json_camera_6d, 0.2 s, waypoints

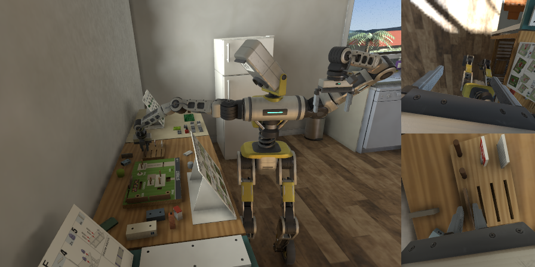R -370 104 1611, 2 74 67, 99 -9 8, 22. L 528 -100 977, 5 92 39, -100 2 9, 110. Base. Camera 1540, -5 -92 -39
{"right": {"position": [-0.370, 0.104, 1.611], "rotation": [-0.119, -0.669, 0.734, 0.993, -0.092, 0.078], "gripper": 0.022}, "left": {"position": [0.528, -0.100, 0.977], "rotation": [-0.073, 0.392, -0.917, -0.996, 0.020, 0.088], "gripper": 0.110}, "base": [0.000, 0.000, 0.000]}

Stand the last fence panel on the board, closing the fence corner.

{"right": {"position": [-0.369, 0.112, 1.615], "rotation": [-0.119, -0.670, 0.733, 0.993, -0.092, 0.077], "gripper": 0.022}, "left": {"position": [0.528, -0.100, 0.977], "rotation": [-0.073, 0.391, -0.917, -0.996, 0.020, 0.088], "gripper": 0.110}, "base": [0.000, 0.000, 0.000]}
